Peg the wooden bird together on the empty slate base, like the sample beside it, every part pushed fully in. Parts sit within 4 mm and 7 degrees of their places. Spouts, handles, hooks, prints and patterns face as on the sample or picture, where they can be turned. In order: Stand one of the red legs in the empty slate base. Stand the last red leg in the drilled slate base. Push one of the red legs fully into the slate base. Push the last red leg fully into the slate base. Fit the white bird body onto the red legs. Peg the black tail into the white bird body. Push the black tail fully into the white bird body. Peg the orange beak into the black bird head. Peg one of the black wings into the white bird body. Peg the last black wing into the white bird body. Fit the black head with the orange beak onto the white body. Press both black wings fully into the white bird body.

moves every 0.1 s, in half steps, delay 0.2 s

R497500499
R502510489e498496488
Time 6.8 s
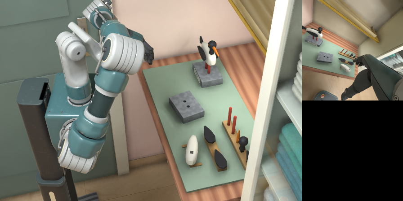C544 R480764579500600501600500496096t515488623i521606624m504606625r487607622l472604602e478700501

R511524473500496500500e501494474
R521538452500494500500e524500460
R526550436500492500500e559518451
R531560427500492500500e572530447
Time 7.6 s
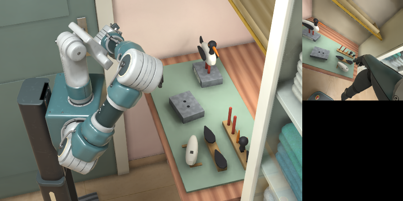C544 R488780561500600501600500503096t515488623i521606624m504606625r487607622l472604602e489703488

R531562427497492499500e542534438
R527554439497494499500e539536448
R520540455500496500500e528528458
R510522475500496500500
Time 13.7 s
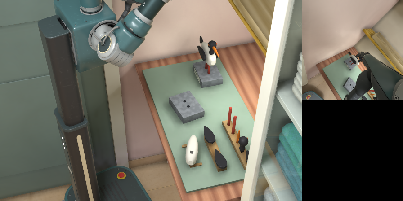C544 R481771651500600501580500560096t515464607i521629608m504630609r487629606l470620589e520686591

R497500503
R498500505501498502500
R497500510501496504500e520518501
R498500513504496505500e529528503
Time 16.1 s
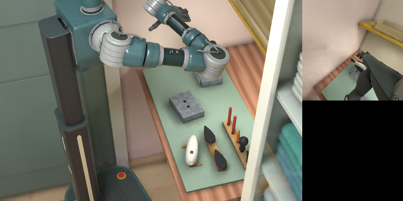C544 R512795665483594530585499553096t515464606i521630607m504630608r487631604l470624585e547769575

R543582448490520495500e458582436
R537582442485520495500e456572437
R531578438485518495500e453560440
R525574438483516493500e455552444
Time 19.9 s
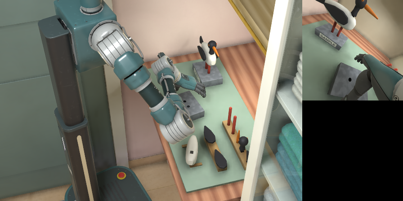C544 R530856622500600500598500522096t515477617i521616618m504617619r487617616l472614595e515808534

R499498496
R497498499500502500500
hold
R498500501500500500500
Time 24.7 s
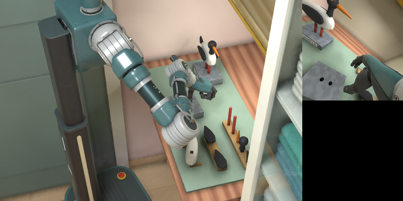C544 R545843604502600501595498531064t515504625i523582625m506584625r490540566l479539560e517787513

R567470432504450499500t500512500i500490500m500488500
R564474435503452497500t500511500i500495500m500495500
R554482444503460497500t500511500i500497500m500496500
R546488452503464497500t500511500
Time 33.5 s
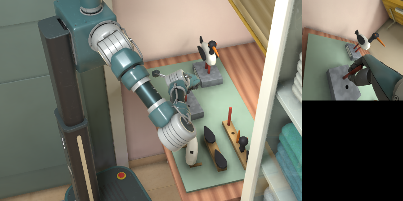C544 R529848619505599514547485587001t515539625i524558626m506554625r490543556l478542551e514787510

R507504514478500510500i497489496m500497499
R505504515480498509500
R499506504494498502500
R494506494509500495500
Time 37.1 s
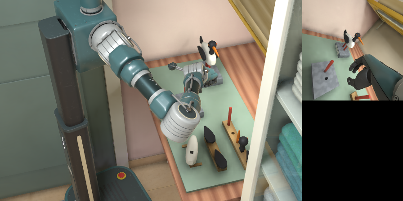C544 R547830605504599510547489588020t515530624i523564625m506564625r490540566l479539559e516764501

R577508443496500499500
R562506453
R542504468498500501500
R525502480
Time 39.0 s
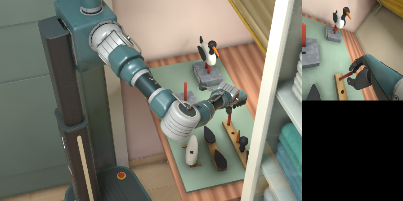C544 R571843587503600506547494588020t515530624i523564625m506564625r490540566l479539559e516763501

R499536503
R497516503
R496506501
hold
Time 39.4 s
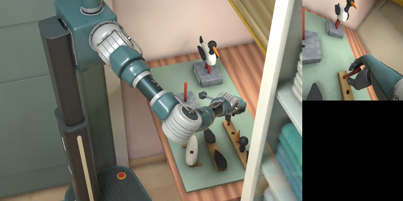C544 R572853588503600506547494588020t515530624i523564625m506564625r490540566l479539559e517770504

Rt500503500i500497500m500498500
Rt500505500i500495500m500495500
Rt500505500i500495500
Rt500505500i500495500m500495500
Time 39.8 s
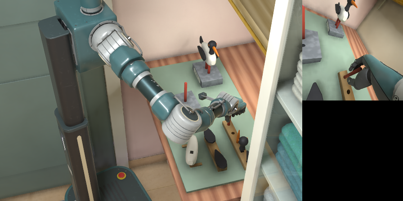C544 R572853588503600506547494588017t515531625i524563625m506563625r490540566l479539559e517770504

Rt500505500i500495500m500495500
Rt500505500i500494500m500495500
Rt500500499i500499499m500495500
Rm500495500
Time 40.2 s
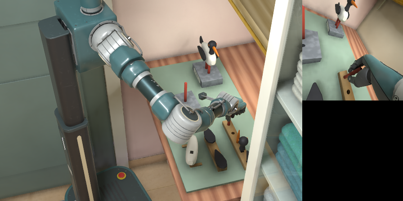C544 R572853588503600506547494588006t515536625i524557626m506557625r490540566l479539559e517770504

Rt501508498i499495499m500499499r500500499
Rt501514497i499493499m500499498r500500497l500500498
Rm500498498
Rr500500497l501500497
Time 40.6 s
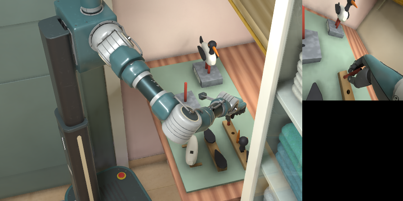C544 R572853588503600506547494588004t515536625i524556626m506555626r490540566l479539559e517770504

Rt502510497i498492497m499495498r500500497
R496500501r500500497l501501498
Rr500500497l500500498
hold
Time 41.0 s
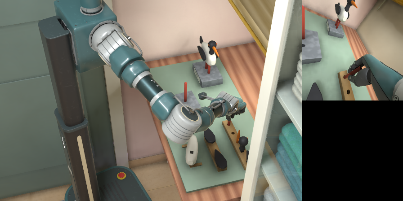C544 R572853588503600506547494588002t514538625i525556626m506555625r490540562l479539556e517770504

Rt503510497m500497499r500501497l500500498
hold
R497502503
Rr500501498l500501498
hold
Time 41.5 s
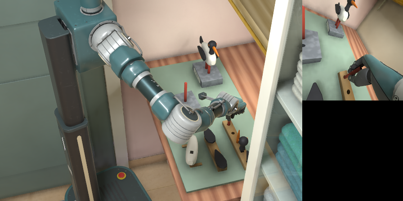C544 R572853588503600506547493588002t514538625i525556626m506554625r490541558l479540553e517770504

Rt503512496i498491497m500496498r500501499
Rt504513495i497490496r499502499l500501499
Rt504514495
hold
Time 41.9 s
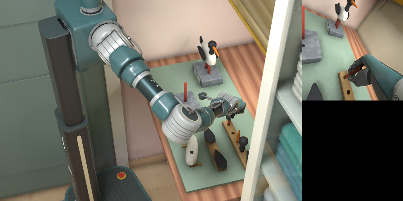C544 R572853588503600506547493588002t514538625i525556626m506554625r490542556l478541551e517770504

hold
R496472501
R489446504
R466438518499506498500
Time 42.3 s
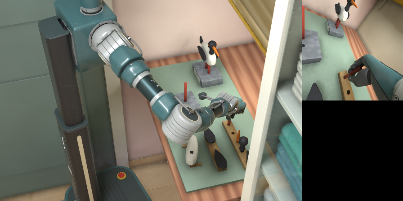C544 R572853588503600506547494588002t514538624i524556626m506554625r490543556l478542551e517770504

R437454537500514500500
R416472549500518500500
R409484554500518500500
R407490554500520500500
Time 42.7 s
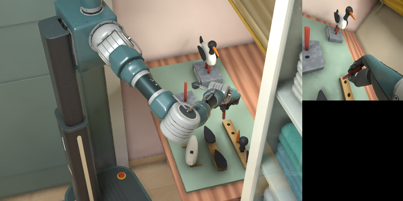C544 R564843593504600505552494585002t514538624i524556626m506554625r490543556l478542551e516766502

R409492556501520502500
R409492556501520502500e502552523
R413494552500520500500
R424500544500516500500
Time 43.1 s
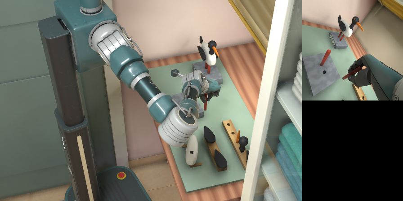C544 R546841604504600505563494577002t514538624i524556626m506554625r490543556l478542551e515772503

R442506534500512500500t504513496i498489496
R464510519500508500500
R483512510
R492510503
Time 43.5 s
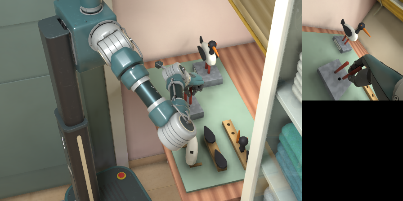C544 R532841612505600505571493570002t514538624i525556626m506554625r490543556l478542551e514785509

R496506501
R498502501
Ri496488495
hold
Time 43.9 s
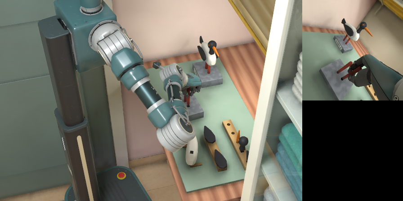C544 R531843612505600505572493569002t514538625i525555626m506554625r490543556l478542551e513788510

hold
hold
R497502499
R497504499503500501500
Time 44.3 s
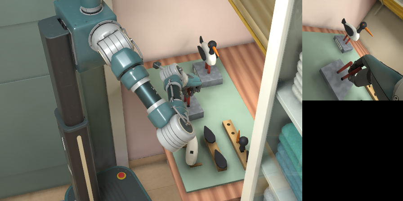C544 R531843612505600505572493569002t514538625i524556626m506554625r490543556l478542551e514788510

R495506498504500501500
R495506498
R497508499
R503510501
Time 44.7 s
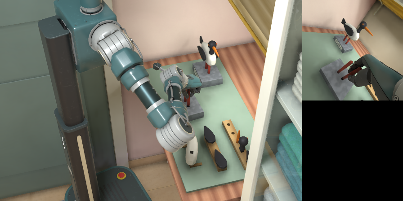C544 R531844612504600507572492569002t514538625i523556626m506554625r490543556l478542551e513787509

R503510501t505513496i498489496m500498499
R498508501
R496506499503500497500
R493506498506502494500
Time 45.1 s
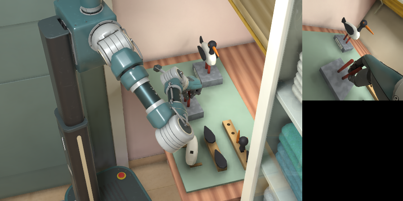C544 R532846612504600507572492569002t515538625i524556626m506554625r490543556l478542551e512788509

R492508494509502490500
R491508493507500491500
R497508499498500501500
R505506507490500512500
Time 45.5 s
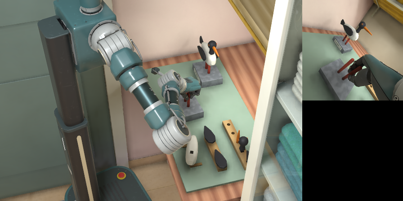C544 R531847611509599512572485568002t515538625i524556626m506554625r490543556l478542551e510788508

R511506513483500517500
R510508511485498516500
R501508504495500504500
R492508494506500494500
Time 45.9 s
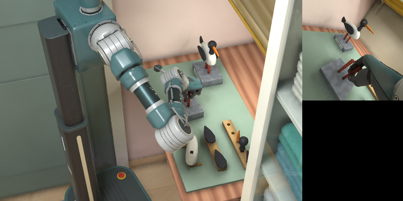C544 R532847612502600505572495569002t515538625i524556626m506554625r490543556l478542551e512788510

R485508486515502484500
R482510485517502481500
R489510493507500491500
R499508503495498504500
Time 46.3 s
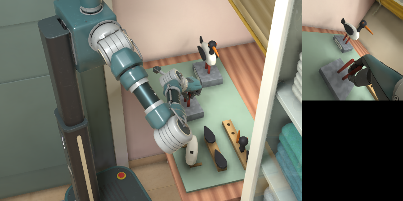C544 R532847612508599511572487568002t515538625i524556626m506554625r490543556l478542551e511788509

hold
hold
hold
hold
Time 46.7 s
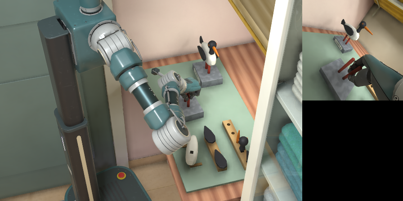C544 R531847612508599511571487569002t515538625i524556626m506554625r490543556l478542551e510788508

R497504499t502506498i498494498m500499500
R497500499t500499500i500499500m500499500
R498500501i500501500m500501500
R498498501t500499500i500501500m500502500
R498496501t500498500i500502500m500503500
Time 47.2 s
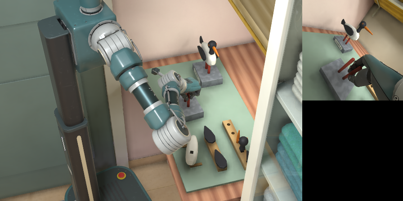C544 R531847611508599511571487569003t515537625i524557626m506554625r490543556l478542551e510788508

R498494501t500497500i500503500m500503500
Rt500493500i500509499m500509500r500498504l500499503
Ri499506499m500507500r500499504
R496498501i499503499r500498507l501498506
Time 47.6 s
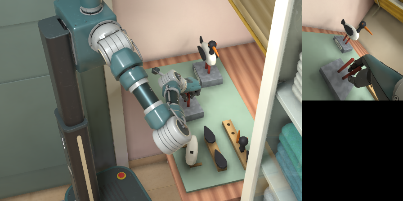C544 R531847611508599510571487569008t514535625i525559627m506557625r490543556l478542551e510788508

Rr500500504l501499503
Rr500501503
R496484501t501496500i500504500m500505500r500500502l500500502e509486497
R498458501t501490500i500510500m500510500r500500502
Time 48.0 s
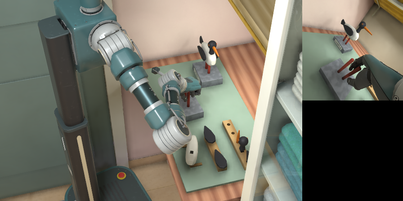C544 R531846611508599510571487569020t514529625i524565625m506564625r490541562l478540556e510788508

R498430501t500489500i500511500m500511500
R501410502498502501500i500507500r500499501l501500501
R510418511495508504500l501500501
R528444524490518508500r500499501
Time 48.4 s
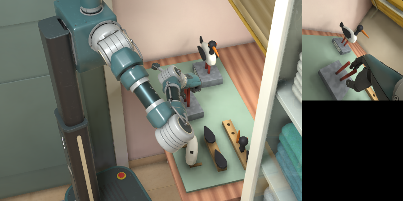C544 R531839611508599510572487569038t515521625i524574625m506573625r490541565l478540558e513784507

R533472533487524511500l500500501
R530486530489522510500
R520494520492516507500
R512496510495510504500
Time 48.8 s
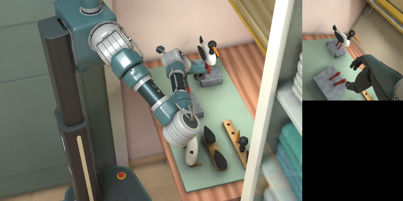C544 R536827615504600504579494561044t515517625i524576625m506576625r490540566l479539559e519787515

R504498505
R501498504
hold
hold
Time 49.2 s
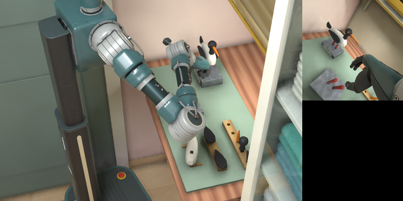C544 R539826618500600500584500555044t515517625i524576625m506576625r490540566l478539559e523791522

R498500501
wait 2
R495506498
R492514494500502500500
R492514494
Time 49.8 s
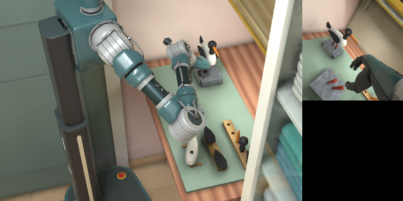C544 R539826618500600500584500555044t515517625i524576625m506576625r490540566l478539559e523791522

R492512496
R493514498
R496516499
R498516501
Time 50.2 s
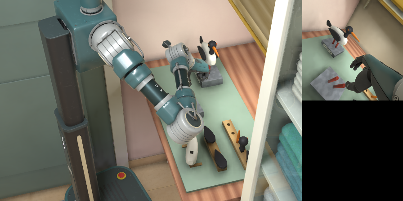C544 R538829616500600500584500554044t515517625i524576625m506576625r490540566l478539559e521791520

R499514503
R499510503
R501516502
R500522500
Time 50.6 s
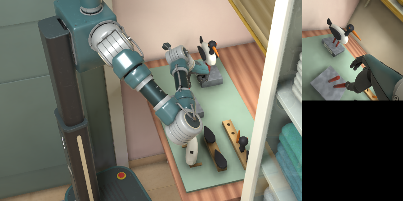C544 R538831616500600501584500554044t515517625i524576625m506576625r490540566l478539559e520792520

R500528500t501501500
R497532499
R497534499
R497536497t499498500e493500492
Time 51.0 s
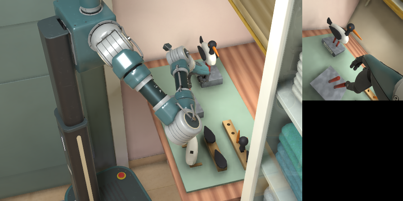C544 R539833617499600501584500554043t516519624i524576625m506576625r490540566l478539559e520792520

R497536497
R497534497t499497501
R497534497t499497501
R497532497
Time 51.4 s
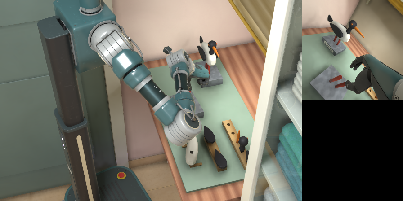C544 R539837617499600500584501554042t516519623i524576625m506576625r490540566l478539559e520792520

R499534496t499497501
Rt499496502
hold
R499534496t498495502
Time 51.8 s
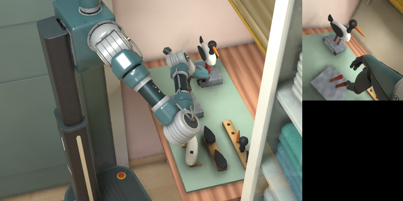C544 R539837617499600501584501554042t515519623i524576625m506576625r490540566l478539559e520793520

hold
Rt498495502
R499524496
R499506496
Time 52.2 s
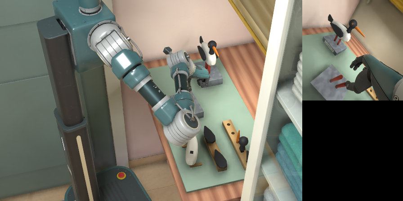C544 R539837617498600501584501554043t515518624i524576625m506576625r490540566l478539559e520793520

R497482499t499497501
R496456499
R490448512t500501499
R482466532t501503499
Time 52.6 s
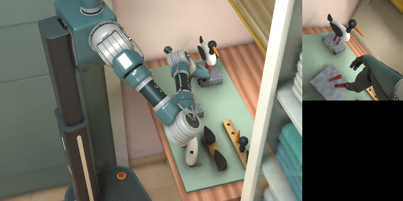C544 R539835616498600500584501554047t514514626i524576625m506576625r490540566l478539559e520792520

R479488543t501503499
R484498540
R489506523
R493514509
